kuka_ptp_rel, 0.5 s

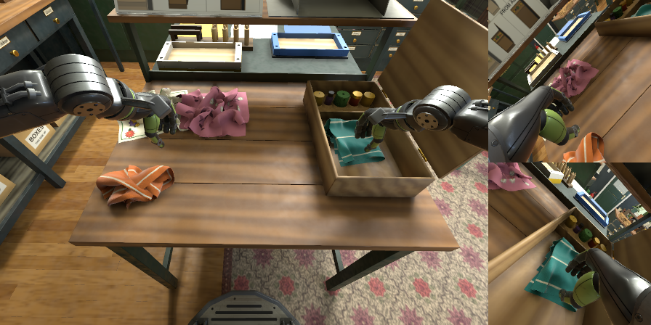R joints 83 68 -92 100 64 -50 37, 536 -329 63, 0 -1 -100, 100 10 0, 36, tips 15 21 125, 21 72 126, 4 72 125, -12 73 122, -28 74 109. L joints 92 58 -87 123 64 -70 53, 468 192 147, 1 0 -100, -96 27 -1, 29, tips 15 -25 124, 21 -69 125, 4 -69 125, -13 -69 122, -27 -71 109. Torso joints 357. Base. Head 0 52. Camera 98 13 522, 61 -1 -79, 0 -100 1

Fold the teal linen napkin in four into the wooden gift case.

R: PTP_REL {A1 -0.71, A2 0.87, A3 -0.26, A4 0.76, A5 0.06, A6 1.22, A7 -1.40}
R: GRIP(36.1)
L: GRIP(29.1)
